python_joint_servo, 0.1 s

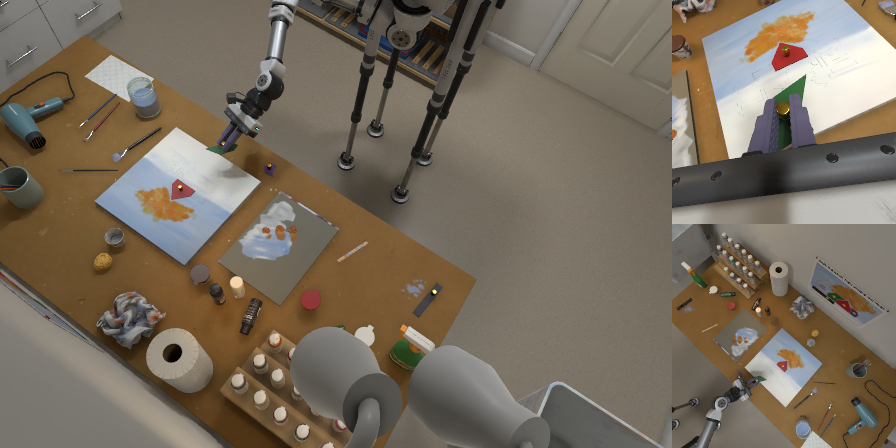R joints 76 103 -104 107 -136 42 76, 856 -248 888, 79 -20 -58, -25 -97 -1, 13. Torso joints 565. Base. Camera 1437 427 2065, -42 -19 -89, -56 83 9
arm.servo_j([1.325, 1.804, -1.822, 1.866, -2.381, 0.727, 1.322])
arm.gripper.move(0.013)
torso.move(0.565)
base.move(0.000, 0.000, 0.000)

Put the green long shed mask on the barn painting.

arm.servo_j([1.178, 1.783, -1.836, 1.677, -2.325, 0.733, 1.287])
arm.gripper.move(0.000)
